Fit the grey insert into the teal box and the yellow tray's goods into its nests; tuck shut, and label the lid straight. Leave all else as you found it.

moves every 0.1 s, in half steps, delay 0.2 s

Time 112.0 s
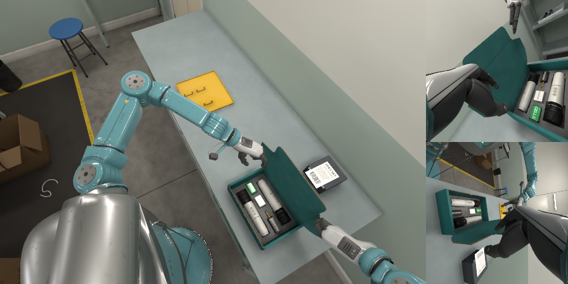C562 R578668269525586545416496555028t515517625i515576625m506544574e545650186 L531683326523596483406526522027t515482624i515424625m507457574e434633372

R504518501499496498500 L506474511518538496500
R502514499 L506480511518538496500
L508480512518536496500
L506480513517536494500
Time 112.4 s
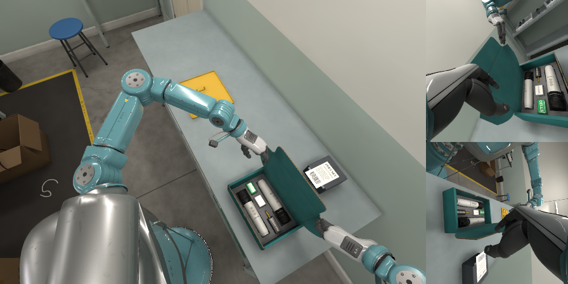C562 R580673269522586546412496548028t515517625i515576625m506544574e545650191 L533678329521597490416524548027t515482624i515424625m507457574e436630371

L506480513516536492500
L507480514516538492500
R500500500 L509482514516536490500
L509484514516536490500
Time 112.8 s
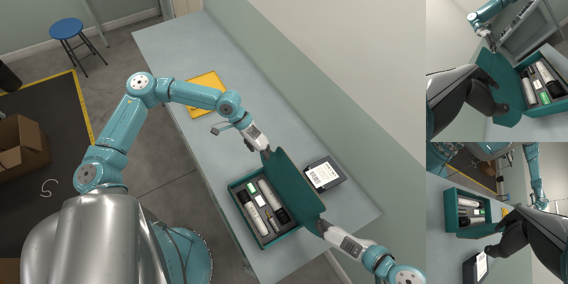C562 R580673269522586546413497548028t515517625i515576625m506544574e545650191 L534674332524597496432520571027t515482624i515424625m507457574e439632370

L511486513515536488500e525500492
L511488513515536488500e520496491
L510488516513536487500
L510488516513536487500
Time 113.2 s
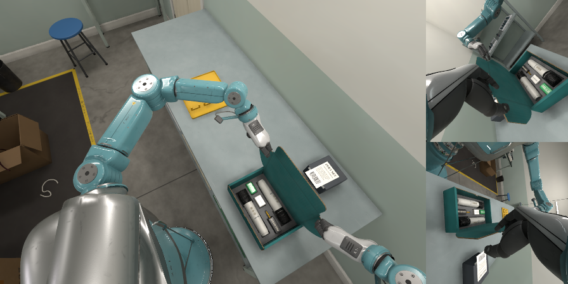C562 R580673269522586546413497549028t515517625i515576625m506544574e545650191 L537670335531595499455516588027t515482624i515424625m507457574e444634369

L512492515512536485500
L513496514512536485500
L513498514510536486500
L513502514509534484500
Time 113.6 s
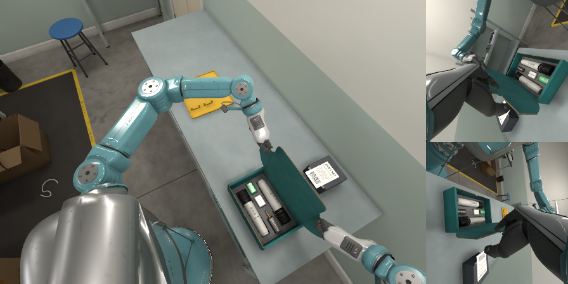C562 R580673269522586546413497549028t515517625i515576625m506544574e545650191 L539668338540592498481511598027t515482624i515424625m507457574e449634367

L512508515507532485500
L509516514507526489500
L510520509504518492500
L506520504502510495500
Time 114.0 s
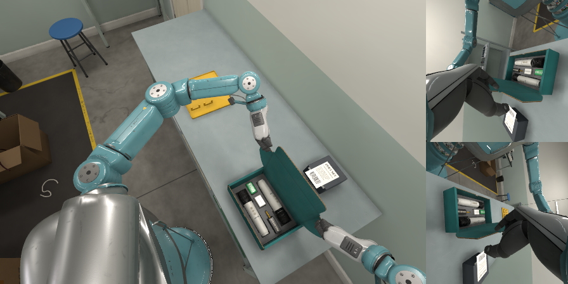C562 R580673269522586546413497549028t515517625i515576625m506544574e545650191 L542669341548588492506506600027t515482624i515424625m507457574e454637364

L503518501
L501510502
hold
hold
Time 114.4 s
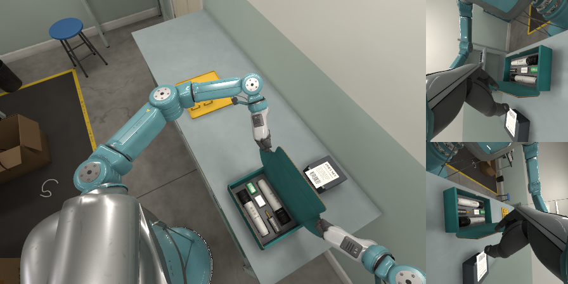C562 R580673269522586546413497548028t515517625i515576625m506544574e545650191 L543673342550586490512504599027t515482624i515424625m507457574e457639362

R498506501 L499506498
R497512503 L499512498502500499500
R496520506 L501522496e501502502
R494526508 L504528492
R495532510501502502500 L503532490
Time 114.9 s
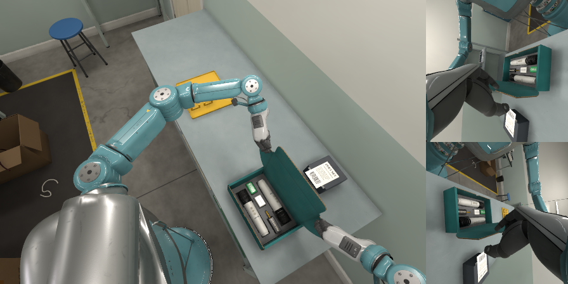C562 R580674270522586546413497549028t515517625i515576625m506544574e545651191 L543674342550586491512504599027t515482624i515424625m507457574e457640362

R495530510501506504500 L503534490498498501500
R494522508505512507500 L504526492494490502500
R496514506505520509500 L502516495490480501500
R495506504506526513500 L501506496485474501500
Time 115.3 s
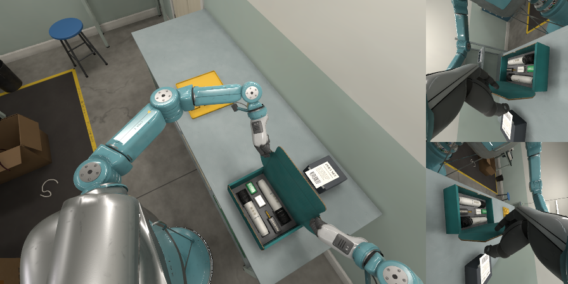C562 R579680272522586546414495550028t515517625i515576625m506544574e545654191 L544680340550586491512504599027t515482624i515424625m507457574e457642362

R494500502510532516500e494516460 L498500494482468502500
R494498500512534515500 L496498495481466500500
R492498496512536515500 L494498494482464498500e453504523
R490498497513536513500 L492498494482464498500t501500500e452500521
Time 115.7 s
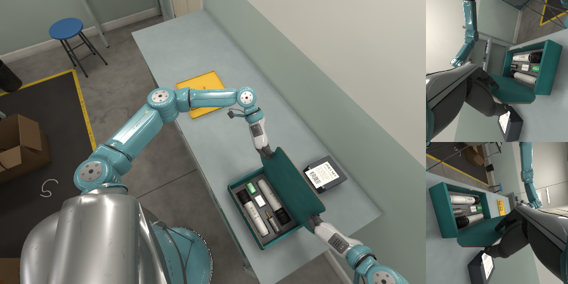C562 R578682273523586546425486564028t515517625i515576625m506544574e543658185 L544683339550586492494513599027t515482624i515424625m507457574e452645365

R490500497513536513500 L492498494482464498500
R490500497513536513500t502501499i499500500 L492498494482464496500
R492500496515536512500 L494498494482464496500
R490500497515536512500 L493498492482462496500t502499500
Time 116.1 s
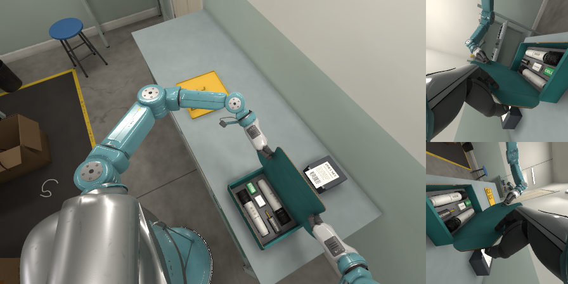C562 R576681272527584547445473579028t513517625i516576625m506544574e541662175 L543682338553585494469525592028t514483624i516424625m507457574e442646369

R490500497515536512500t504500500 L493498492484462495500
R489500498516536509500 L493500492483464493500t503499501e469470509
R489500499516536509500i499500500 L493500492482466491500e479450505
R489500499513528508500 L495500493487472492500t504499501i499500501e488452502
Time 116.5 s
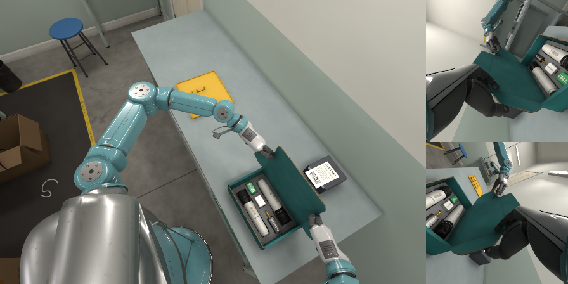C562 R574681271532582547470462587028t514517624i516576625m506544574e537664166 L541682337556583499448537577028t514483624i516424625m507457574e434644372

R492500501510518505500t504501501 L496500489490482495500t504498500
R494502500508514504500i499501500 L497502491490488497500i498499500
R496502499508514504500t503501501 L498502494490486497500i499499500e486550503
R494502502508514504500 L499502498492484496500i500500499
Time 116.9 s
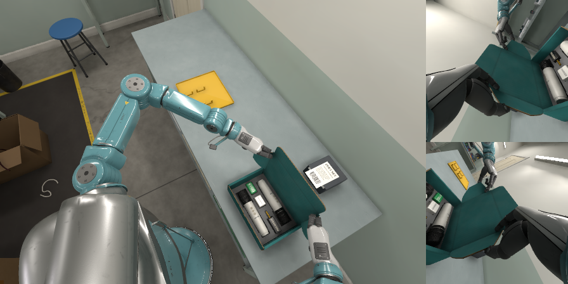C562 R572681271537579548489452587028t515517624i515575625m506544574e535664161 L540681335560580502437546562028t515484625i515424626m507457574e431637373

R489502504510516503500i499502500 L499502490494482494500
R479504507509518501500e485532501 L497504484493480492500t502498500i501500500
R470506512509514497500t502502500 L494506477497484491500
R468508517508508493500 L496506470501490489500
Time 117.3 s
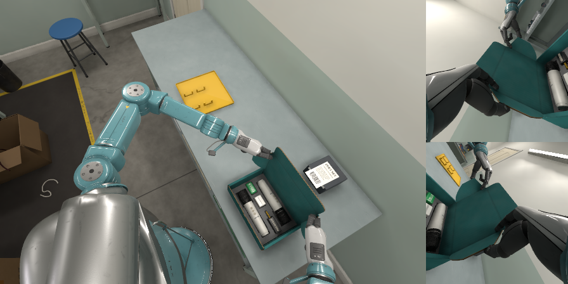C562 R571681271540577549498447585028t515517625i515575625m506544574e533668160 L539682333562578504433551553028t515483625i514424625m507457574e428648373

R469508521507504491500i501500500 L499508466502494489500
R471508521507500491500i501499500 L502508468504498488500
R477508519506498494500t502503499 L502508476503498490500t502497499
R486506513502500495500 L503506484
